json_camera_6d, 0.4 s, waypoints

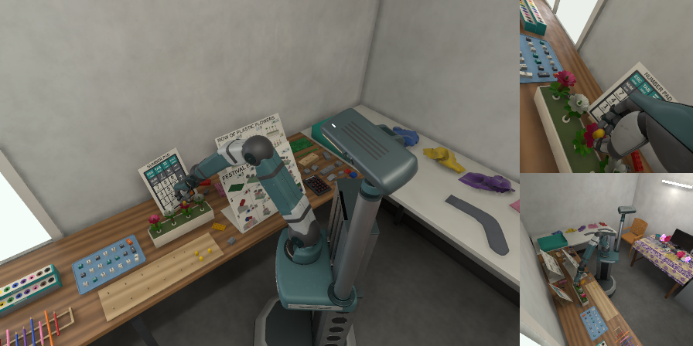R -340 126 1410, 3 75 66, -85 -33 41, 16, tips 14 32 124, 24 63 126, 6 63 125. Base. Camera 1192, -3 -75 -66
{"arm": {"position": [-0.340, 0.126, 1.410], "rotation": [-0.523, 0.576, -0.629, -0.852, -0.329, 0.407], "gripper": 0.016, "thumb": [0.014, 0.032, 0.124], "index": [0.024, 0.063, 0.126], "middle": [0.006, 0.063, 0.125]}, "base": [0.000, 0.000, 0.000]}

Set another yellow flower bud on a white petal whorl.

{"arm": {"position": [-0.339, 0.127, 1.409], "rotation": [-0.522, 0.575, -0.630, -0.853, -0.328, 0.407], "gripper": 0.026, "thumb": [0.015, 0.027, 0.124], "index": [0.024, 0.067, 0.126], "middle": [0.006, 0.068, 0.125]}, "base": [0.000, 0.000, 0.000]}
